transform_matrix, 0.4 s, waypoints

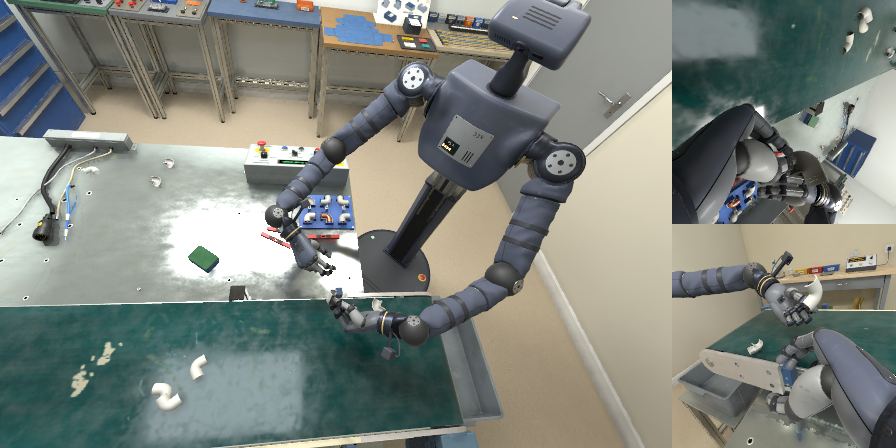R 553 -86 202, -49 60 -63, 60 76 26, 40, tips 15 19 124, 24 74 125, 6 74 125, -10 40 66, -21 39 59. L 656 18 250, 5 -99 11, -47 8 88, 0, tips 15 -39 124, 17 -52 126, 7 -44 68, -10 -41 60, -21 -40 55. Base. Camera 899 121 1011, -48 -30 -83, -67 73 13
right matrix: -0.629 0.603 -0.490 0.553 0.253 0.755 0.604 -0.086 0.735 0.256 -0.628 0.202; gripper: 0.040; thumb: 0.015 0.019 0.124; index: 0.024 0.074 0.125; middle: 0.006 0.074 0.125; ring: -0.010 0.040 0.066; little: -0.021 0.039 0.059
left matrix: 0.881 -0.470 0.050 0.656 0.098 0.078 -0.992 0.018 0.463 0.879 0.115 0.250; gripper: 0.000; thumb: 0.015 -0.039 0.124; index: 0.017 -0.052 0.126; middle: 0.007 -0.044 0.068; ring: -0.010 -0.041 0.060; little: -0.021 -0.040 0.055
base: 0.000 0.000 0.000

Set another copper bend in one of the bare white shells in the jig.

right matrix: -0.157 0.906 -0.392 0.620 0.218 0.419 0.881 -0.077 0.963 0.053 -0.263 0.244; middle: 0.006 0.075 0.125
left matrix: 0.881 -0.470 0.049 0.655 0.097 0.078 -0.992 0.018 0.463 0.879 0.115 0.250; thumb: 0.016 -0.044 0.123; index: 0.018 -0.048 0.124; middle: 0.006 -0.044 0.069; little: -0.021 -0.040 0.054
base: 0.000 0.000 0.001
